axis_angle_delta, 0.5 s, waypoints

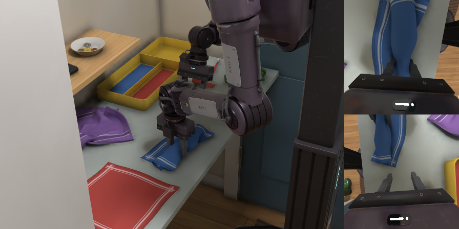R 354 -140 76, -1 38 -93, 100 0 -1, 52. L 302 57 17, -1 -6 -100, -99 14 0, 37. Base. Camera -323 1167 995, 42 -72 -55, -88 -48 -3

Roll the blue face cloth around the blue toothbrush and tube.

right position: 0.0 0.0 0.0
left position: 0.0 0.0 0.0; gripper: 3.6
base: 0.0 0.0 0.0
